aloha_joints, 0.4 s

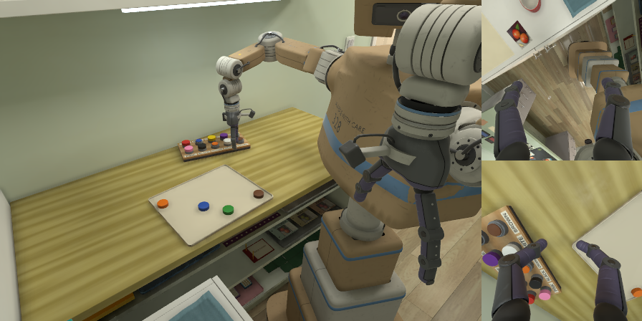R joints 109 68 -119 105 -78 5 50, 319 -457 96, -4 0 -100, 25 97 -1, 48, tips 0 -32 146, 0 32 147. L joints 11 147 22 131 -58 60 -113, 225 341 370, 0 0 -100, 0 -100 0, 126, tips 0 75 146, 0 -74 147. Torso joints 547. Base. Camera 465 595 661, -13 -84 -52, -98 17 -3
[0.191, 2.559, 0.392, 2.294, -1.020, 1.039, -1.978, 1.00, 0.000, 0.075, 0.146, 0.000, -0.074, 0.147, 1.898, 1.185, -2.081, 1.835, -1.363, 0.085, 0.879, 0.38, 0.000, -0.032, 0.146, 0.000, 0.032, 0.147, 0.547, 0.000, 0.000, 0.000]

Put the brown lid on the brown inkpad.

[0.191, 2.558, 0.392, 2.295, -1.020, 1.038, -1.978, 1.00, 0.000, 0.075, 0.146, 0.000, -0.074, 0.147, 1.890, 0.969, -2.094, 2.088, -1.282, 0.099, 1.279, 0.38, 0.000, -0.032, 0.146, 0.000, 0.032, 0.146, 0.547, 0.000, 0.000, 0.000]
